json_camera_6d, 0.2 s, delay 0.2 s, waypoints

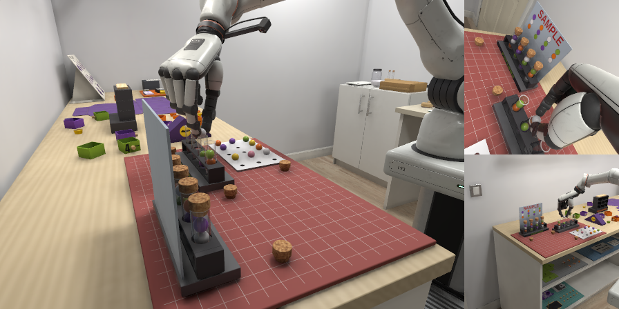R -67 -61 614, 1 94 33, -49 29 -82, 4, tips 21 49 176, 22 84 177, 10 64 89, -15 61 80, -31 60 72. Camera 277, -2 -94 -35
{"arm": {"position": [-0.067, -0.061, 0.614], "rotation": [0.873, 0.153, -0.463, -0.488, 0.289, -0.824], "gripper": 0.004, "thumb": [0.021, 0.049, 0.176], "index": [0.022, 0.084, 0.177], "middle": [0.010, 0.064, 0.089], "ring": [-0.015, 0.061, 0.080], "little": [-0.031, 0.060, 0.072]}}

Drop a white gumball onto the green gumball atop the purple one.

{"arm": {"position": [-0.067, -0.067, 0.612], "rotation": [0.873, 0.150, -0.463, -0.487, 0.294, -0.823], "gripper": 0.012, "thumb": [0.021, 0.042, 0.176], "index": [0.021, 0.091, 0.178], "middle": [0.010, 0.063, 0.091], "ring": [-0.015, 0.060, 0.082], "little": [-0.031, 0.059, 0.074]}}
